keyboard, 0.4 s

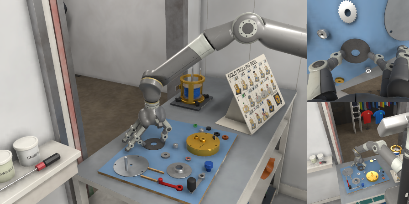R -34 686 1108, -4 99 10, -96 -1 -29, 66, tips 0 -49 175, 30 115 166, 0 40 178, -30 115 166. Base. Camera 1522, -2 41 91, 100 4 0

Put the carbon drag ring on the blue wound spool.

> r21 x15 index 0 -5 3 ring 0 -5 3
